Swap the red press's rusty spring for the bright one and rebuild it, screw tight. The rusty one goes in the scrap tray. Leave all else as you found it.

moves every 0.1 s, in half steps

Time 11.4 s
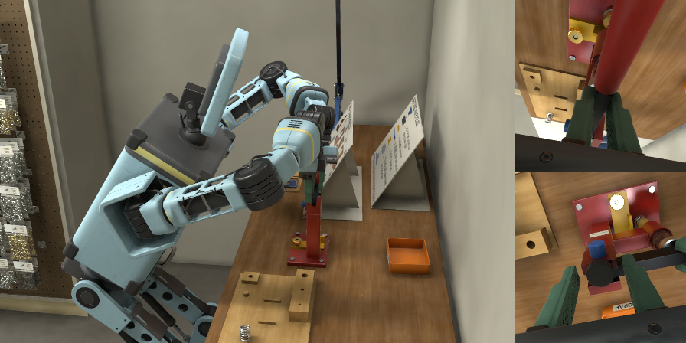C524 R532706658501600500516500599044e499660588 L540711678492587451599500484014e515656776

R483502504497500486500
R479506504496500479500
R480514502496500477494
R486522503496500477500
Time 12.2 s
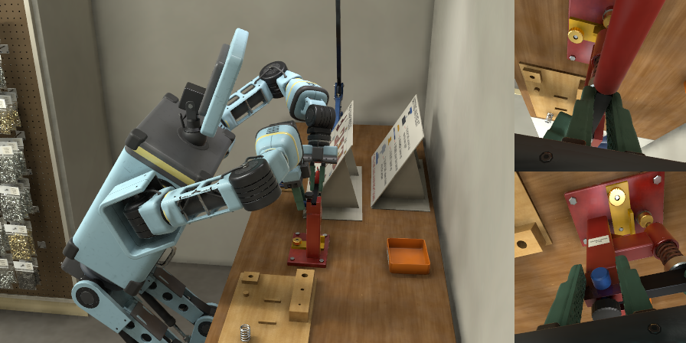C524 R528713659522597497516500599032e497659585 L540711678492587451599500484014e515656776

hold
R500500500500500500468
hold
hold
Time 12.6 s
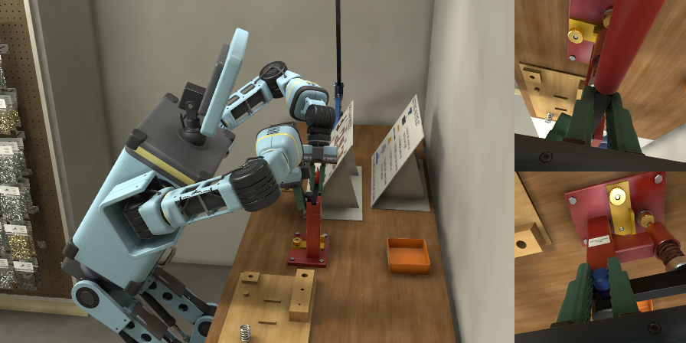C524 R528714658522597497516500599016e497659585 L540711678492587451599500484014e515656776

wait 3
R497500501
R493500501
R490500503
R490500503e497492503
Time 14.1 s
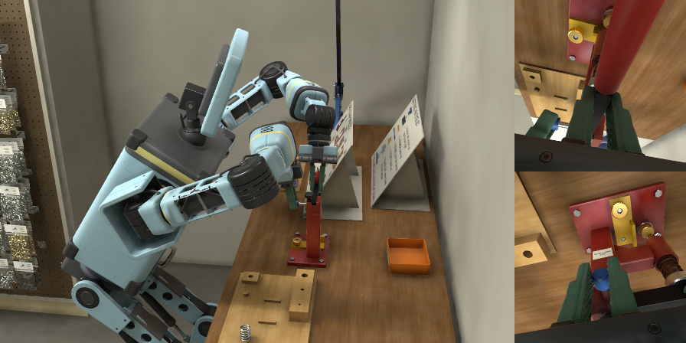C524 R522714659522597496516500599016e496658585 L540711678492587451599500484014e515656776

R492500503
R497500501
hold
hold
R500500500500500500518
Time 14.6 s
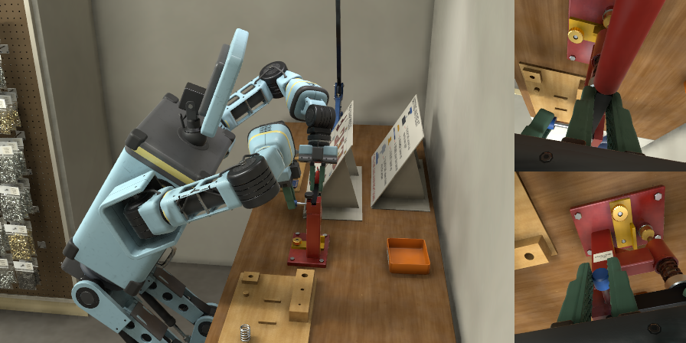C524 R521714659522597496516500599016e496657585 L540711678492587451599500484014e515656776

hold
hold
hold
L501498509
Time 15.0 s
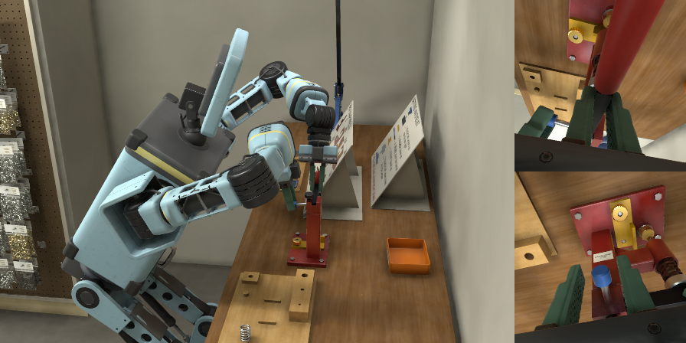C524 R521714659522597496516500599034e496657585 L540711679492587451599500484014e515656776

L505496526
L505494545
L502492557500498500500
R497490501501500503510 L492488566500492500500e466516562
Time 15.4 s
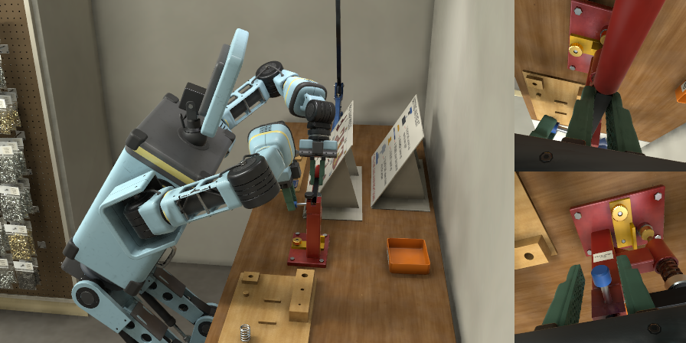C524 R521713659522597496516500599034e496657585 L541710689493587451599500486014e511658783

R495476502501500507500 L475482576500484500500
R500464515502500512519 L458478582500480500500
R512460535503500519500 L444480583500482500500
R527468550504500523500 L441484580499484502500
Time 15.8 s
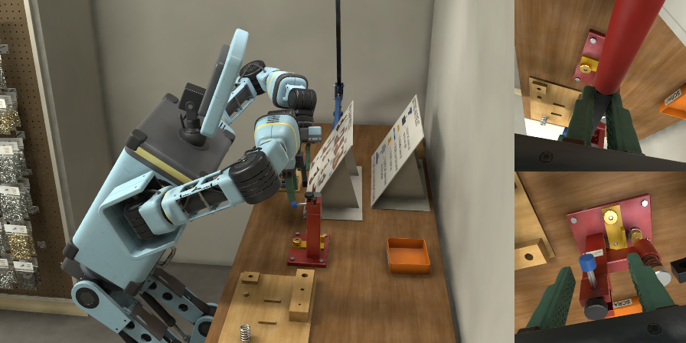C524 R523705665511599499517500599054e497656589 L531706707500587451600499500014e498662800

R541486558504500523500e527504572 L442486578499484502500
R549504555502500516500e526512569 L449488566500486500500
R553514544501500509500e523518561 L461490549500490500500
R550518531 L477494530500494500500
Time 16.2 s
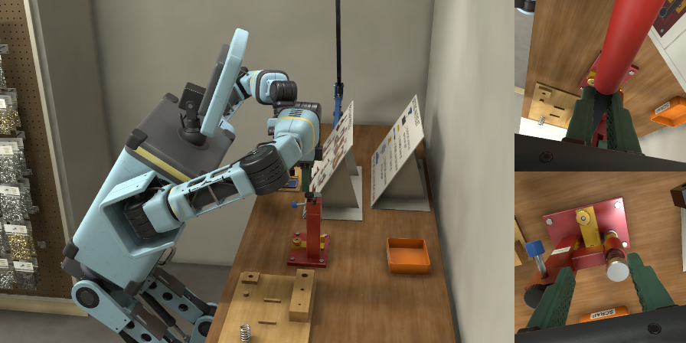C524 R533706676500600500517500599054e502659604 L521704720505587450600499509014e484671813

R539518520 L491496511
R525514512
L500498500499500502500
L500498500
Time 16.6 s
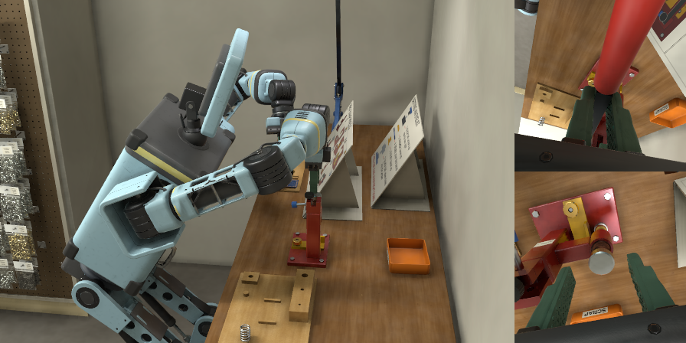C524 R538709678500600500517500599054e504661609 L520704721505587451600500510014e482672814

hold
hold
R505516498500500500490
R510534497500500500488
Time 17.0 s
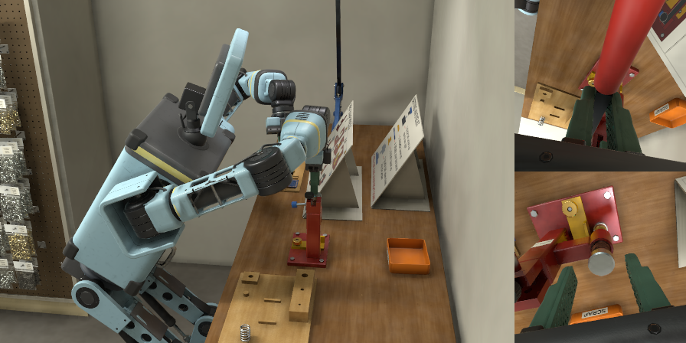C524 R539711678500600500517500599043e504662609 L520704721505587451600500510014e482672814

R507542499
R502536501
R500522500
hold
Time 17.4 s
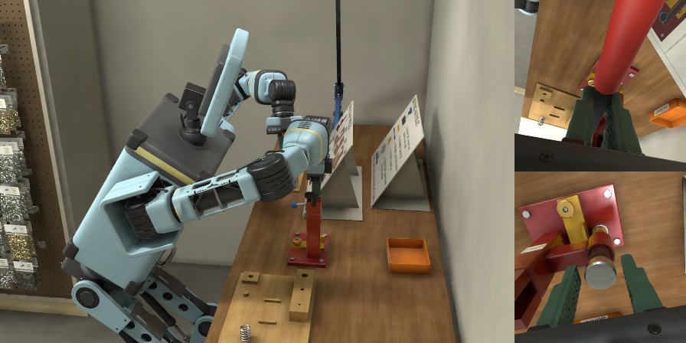C524 R539717678500600500516500599042e506666608 L520704721505587451600500510014e482672814

hold
R499500502500500500460
R500500500500500500460
R498500499500500500460
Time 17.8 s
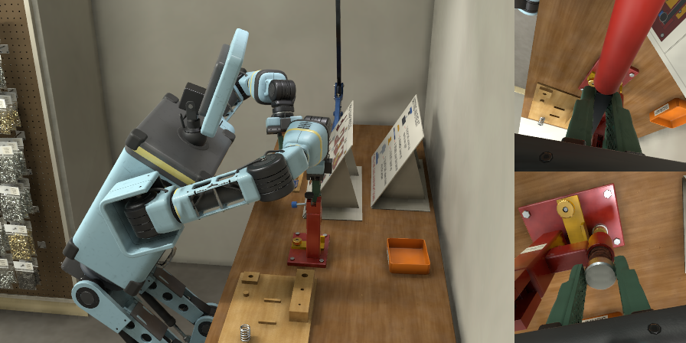C524 R539717678500600500517500599030e506666608 L520704721505587451600500510014e482672814

hold
R500496500
R500480500
R500460500
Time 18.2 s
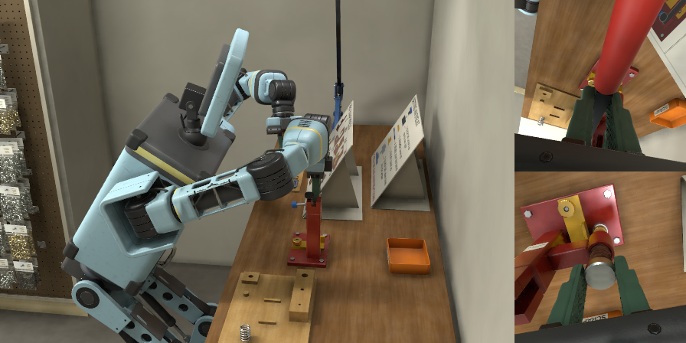C524 R539715678500600500516500599029e506665608 L520704721505587451600500510014e482672814

R498444499
R498436499
R500434500
R500436500
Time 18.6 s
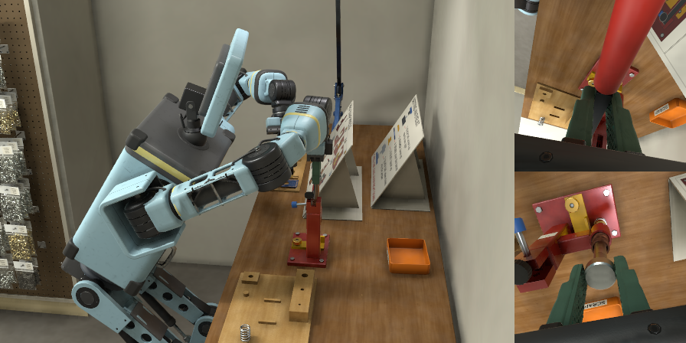C524 R539701678500600500516500599029e504660610 L520704721505587451600500510014e482672814

R500436500
R498436499e485468515
R499430497e481464516
R497424490
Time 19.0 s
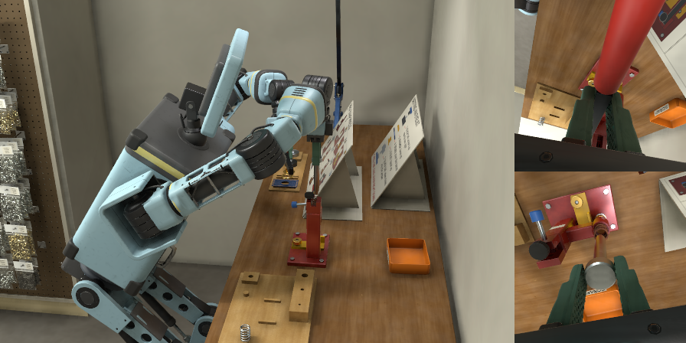C524 R539688678500600500516500599029e500653614 L520704721505587451600500510014e482672814

R493424469
R489428443
R485446420
R481468408
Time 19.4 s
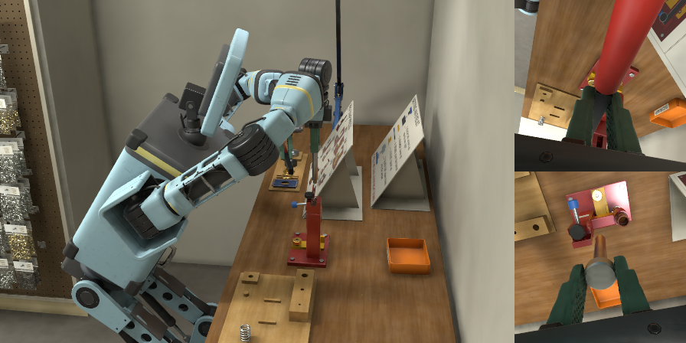C524 R537672664501600500516500599029e496647607 L520704721505587451600500510014e482672814

R479490405e478500411
R477506404e476508406
R477524408e477518408
R480540412e476528410
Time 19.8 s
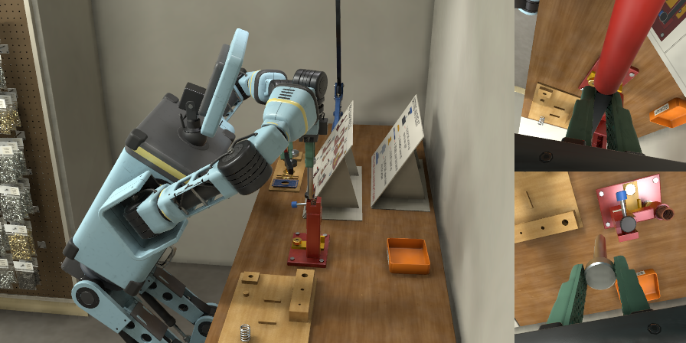C524 R532676643501600500516500599029e491649586 L520704721505587451600500510014e482672814

R481554419e476536417
R482564428e475540423
R483572435e475544429
R485578442e476546436
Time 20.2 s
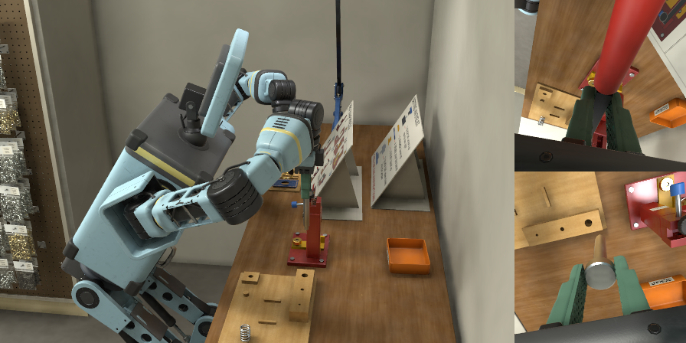C524 R528689629501600500516500599029e486658569 L520704721505587451600500510014e482672814

R489582459e482546449
R492584473e487542462
R497568486
R500546496
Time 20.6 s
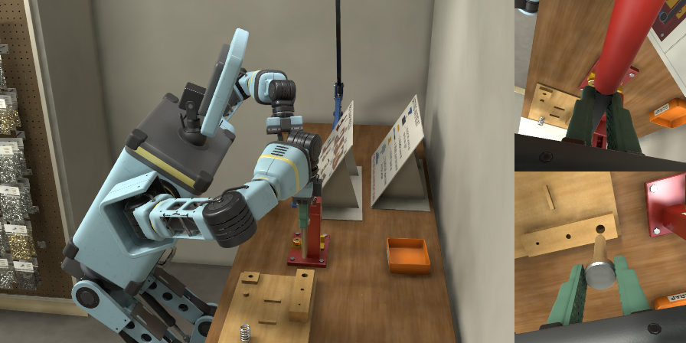C524 R527707622500600500516500599029e483667560 L520704721505587451600500510014e482672814

R498524499
hold
hold
hold
R502518501
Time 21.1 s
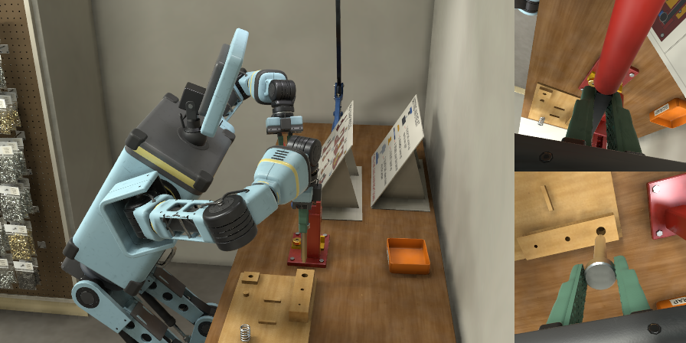C524 R527710622500600500516500599029e483669559 L520704721505587451600500510014e482672814

R503538499
R503546499
R502542501
R500540500
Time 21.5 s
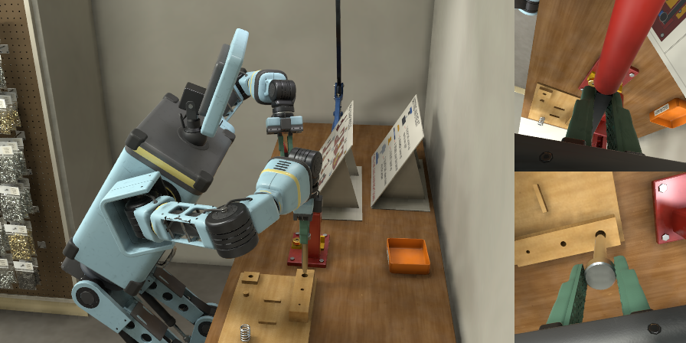C524 R527719622500600500516500599029e484674558 L520704721505587451600500510014e482672814

R498540499e500514496
R498538499e498510495
R500532500
R500518500
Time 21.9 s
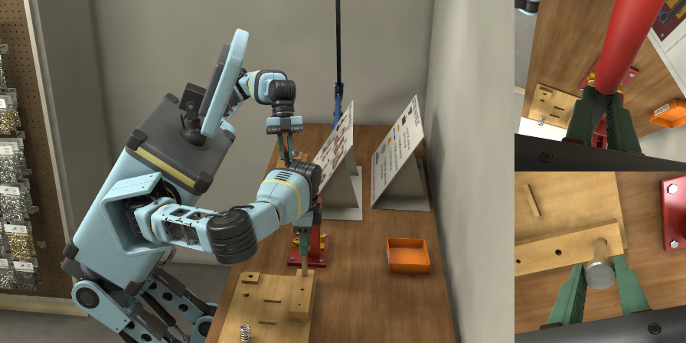C524 R527728622500600500516500599029e484677557 L520704721505587451600500510014e482672814

hold
hold
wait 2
R500500500500500500515
hold
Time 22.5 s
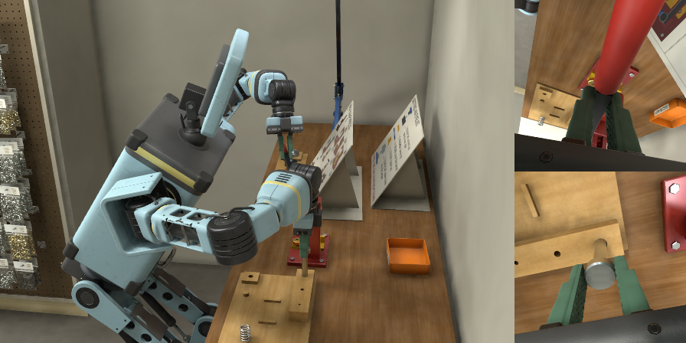C524 R527728622500600500516500599029e484677557 L520704721505587451600500510014e482672814

hold
hold
R500488500
R500468500
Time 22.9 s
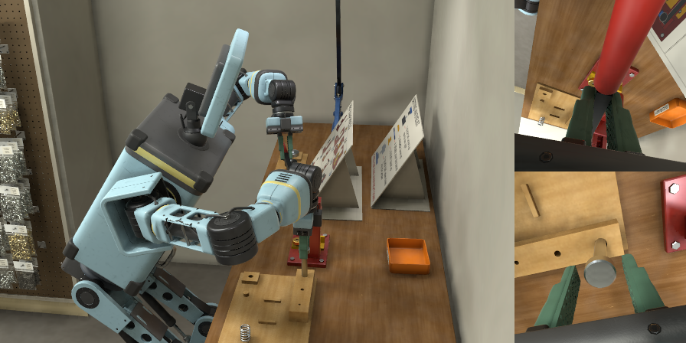C524 R527727622500600500516500599044e484677557 L520704721505587451600500510014e482672814

R500442504
R501420513500500500505
R507410531e514450534
R513420553500500500497
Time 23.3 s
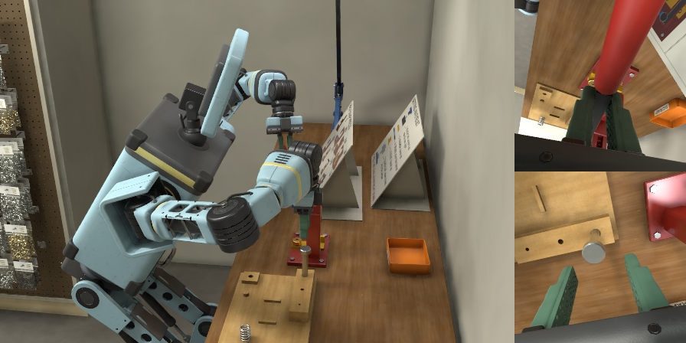C524 R528711625500600500516500599049e485669562 L520703721505587451600500510014e482672814

R518434572
R521448586
R522460593 L500498500498500499500
R521472595e535470588
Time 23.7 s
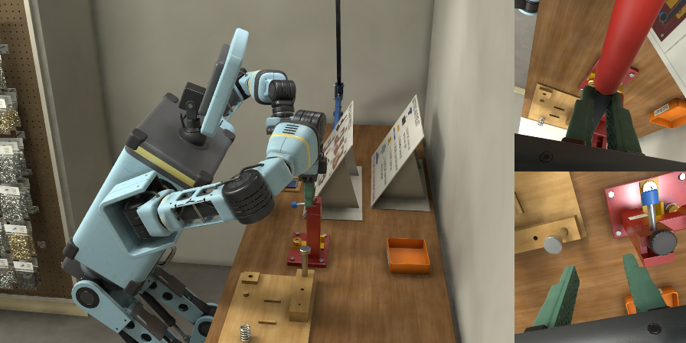C524 R532699643500600500517500599046e494661578 L520704721505587451600500510014e482672814

R521484597e531476588
R523494598e530488590
R521514595500500500503e528498589
R518540587
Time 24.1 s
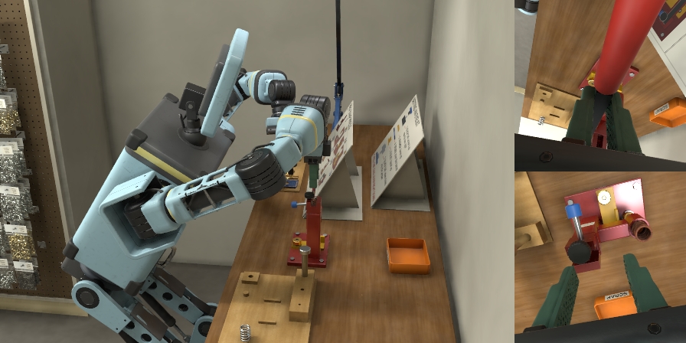C524 R537698665499600499517501599049e501658599 L520704721505587450600500510014e482672814

R514558571501500498495
R509566551 L500498500
R507564531503500499495
R502562516
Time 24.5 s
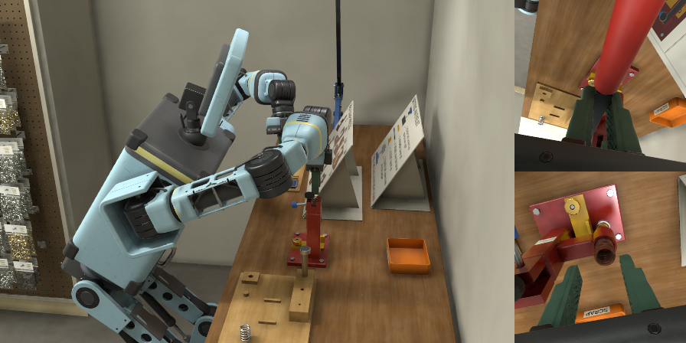C524 R539711677500600500517500599040e505664608 L520704721505587450600500510014e482672814

R500554504
R500546500
R500532500
R500514500
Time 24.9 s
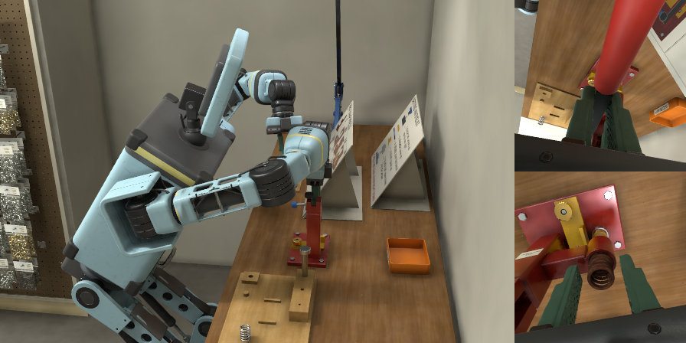C524 R539722678500600500517500599040e507670607 L520704721505587450600500510014e482672814

hold
hold
R500500500500500500460
hold
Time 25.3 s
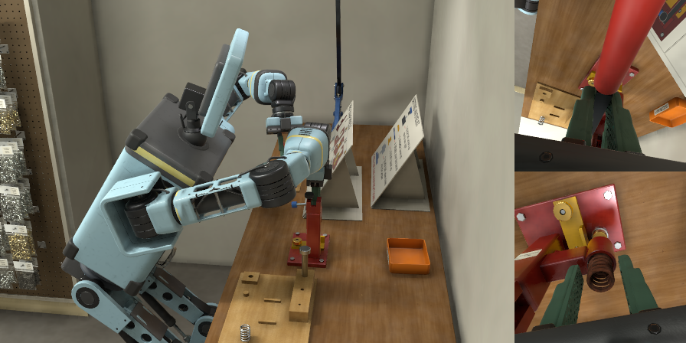C524 R539722678500600500517500599030e507670607 L520704721505587450600500510014e482672814

hold
hold
hold
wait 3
R501480498
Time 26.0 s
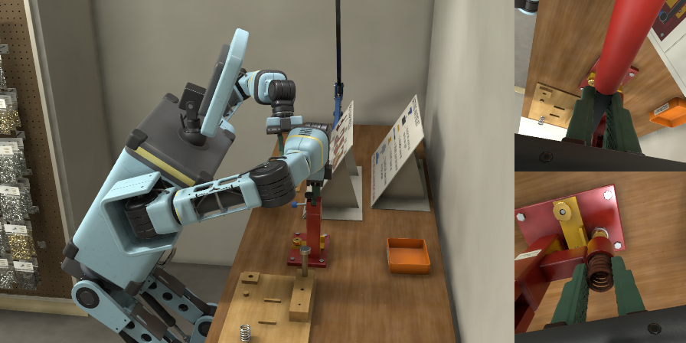C524 R539722678500600500517500599024e507670607 L520704721505587450600500510014e482672814

R506460496
R527456487501500498500
R551462480504500495500
R574472472509500493500
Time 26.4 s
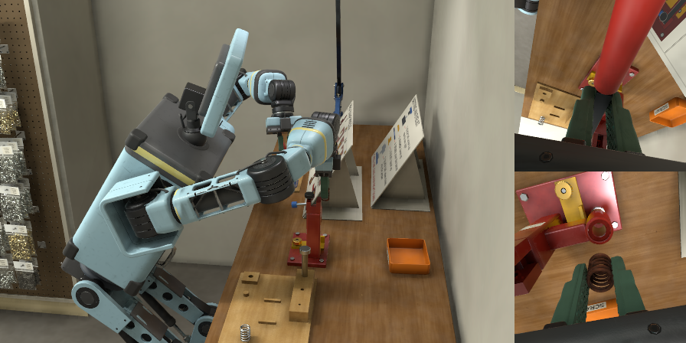C524 R547712675502600503516497599024e506667608 L520704721505587450600500510014e482672814

R587484467510500491500e500504496
R592498460513502488500e502508490
R589510457515504485500e506522481
R585522451518504483500e505532467
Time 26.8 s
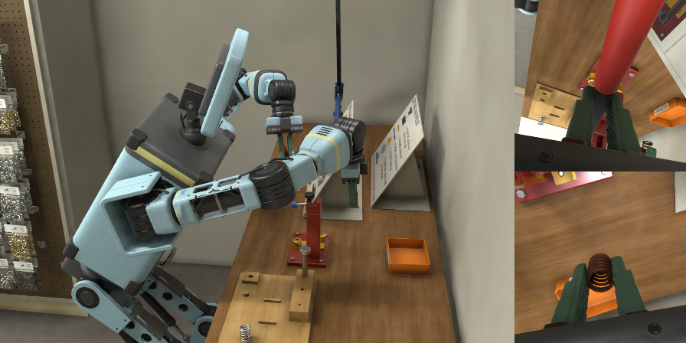C524 R567713666511598514517485597024e507670605 L520704721505587450600500510014e482672814

R583532450519502484500
R580534448520502482500
R579536450518504482500
R576540451518504483500
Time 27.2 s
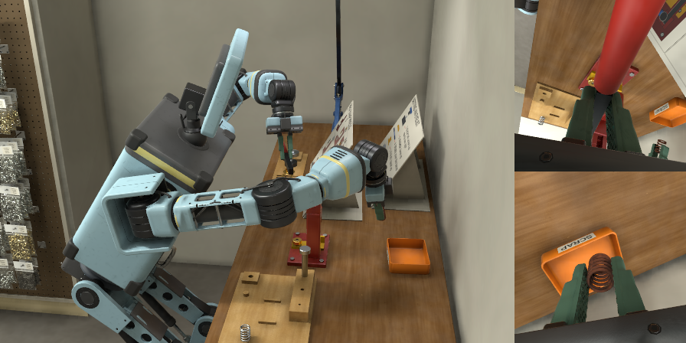C524 R585720655523593527516469594024e508679599 L520704721505587450600500510014e482672814

R573546454517504485500
R563558461513502490500
R549568470507502494500
R533562483504502495500
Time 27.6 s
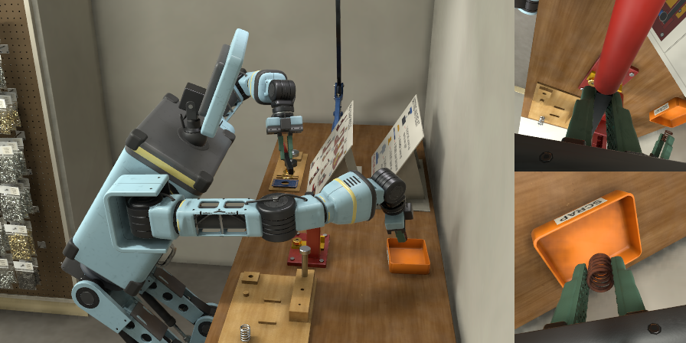C524 R598734647530589535516460590024e509689600 L520704721505587450600500510014e482672814

R518544492
R508522497
hold
hold
R500500500
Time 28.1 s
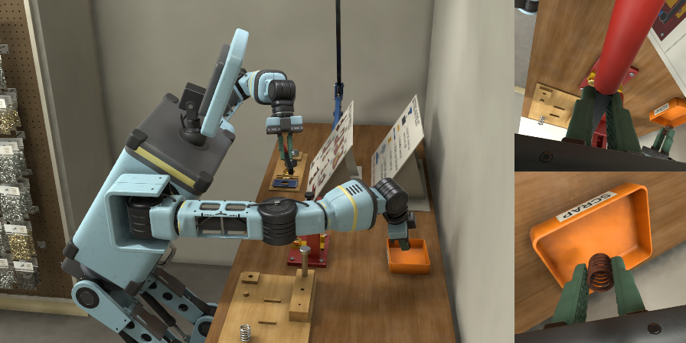C524 R600738646531589535515459590024e510692602 L520704721505587450600500510014e482672814

hold
R499502502
R501514503
R503528503
R505538504
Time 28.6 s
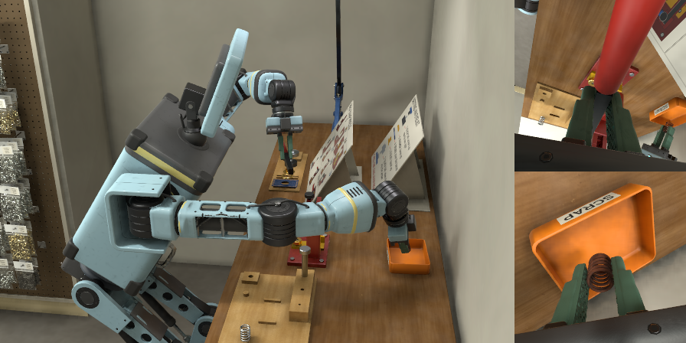C524 R600741647531589535515459590024e510694603 L520704721505587450600500510014e482672814

R504540506
R504538506
R503530503500500500520
R501518503
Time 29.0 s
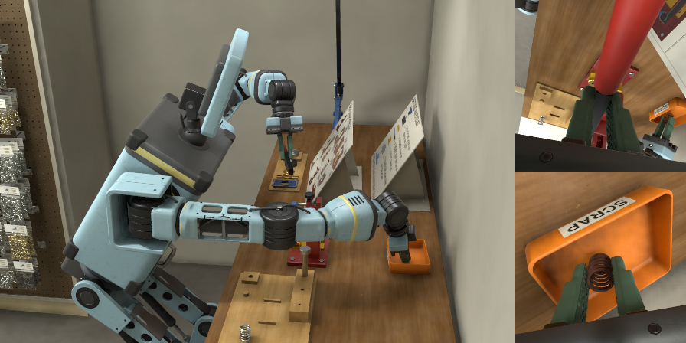C524 R601749648530589535515459590024e510698606 L520704721505587450600500510014e482672814

hold
R500500500
R500496500
R498478499
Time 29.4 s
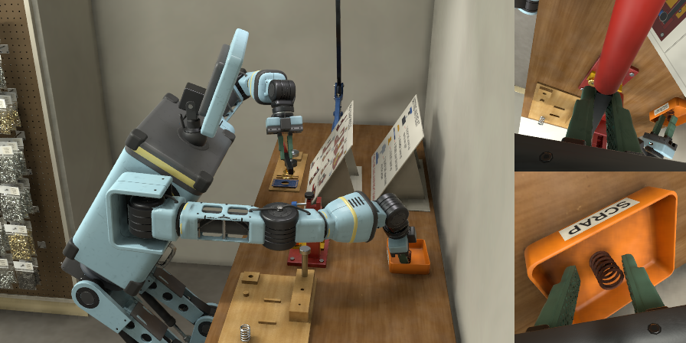C524 R601750648531589535515459590044e510699606 L520704721505587450600500510014e482672814

R495454496
R485432485497500501500
R469424474497498503512
R447446456494498504500
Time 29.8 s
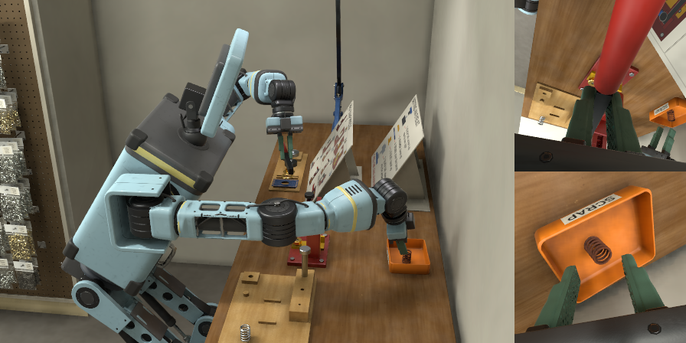C524 R599738646530589534515460591044e509691599 L520704721505587450600500510014e482672814

R426474444493498508500
R416490435492498510500e456474397
R414492435490498509500e452474407
R414492436490498509500
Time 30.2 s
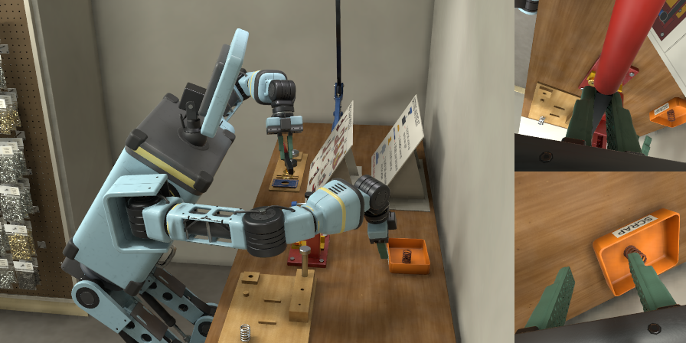C524 R580732631525593528516468593056e500686576 L520704721505587450600500510014e482672814

R413492434492498510500
R413494434492498510500
R413494434490498509500
R413494434490498509500
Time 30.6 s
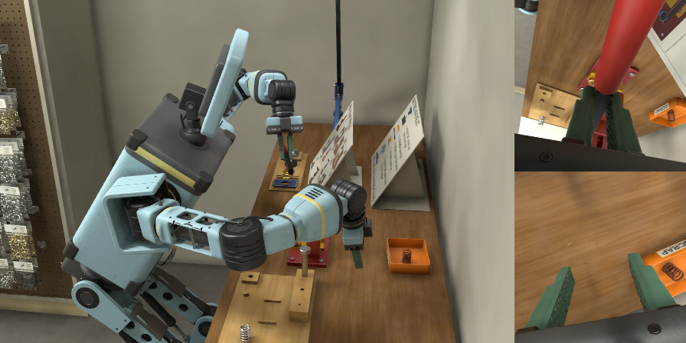C524 R561731617519596521517476596056e488683560 L520704721505587450600500510014e482672814

R413494434492498510500
R412496436491498511500
R411498438490498509514e435494454
R409500437490498509500e425496452
